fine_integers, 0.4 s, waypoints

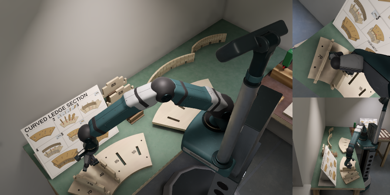R 380 495 122, -61 7 -79, 78 -13 -61, 0, tips 55 50 68, 20 35 72, 6 36 72. Base. Camera -185 860 1322, 41 -52 -75, -79 -61 0
37999,49520,12187,-19674,-16910,6060,0,5542,4964,6809,1970,3530,7214,583,3565,7228,0,0,0

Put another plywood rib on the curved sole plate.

42519,38864,15371,-22569,-11624,4221,0,5546,4958,6803,1971,3527,7197,549,3564,7238,-9,0,4
